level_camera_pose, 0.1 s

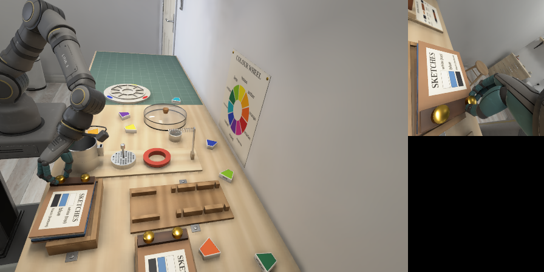R -317 475 464, 0 100 0, -67 0 -74, 15, tips 13 25 104, 20 52 105, 5 53 105. Base. Camera 1350, 7 54 84, 99 -13 0
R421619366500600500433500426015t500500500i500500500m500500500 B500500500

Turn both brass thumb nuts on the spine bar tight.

R421619366500600500429500429000t503528488i498486495m499488494
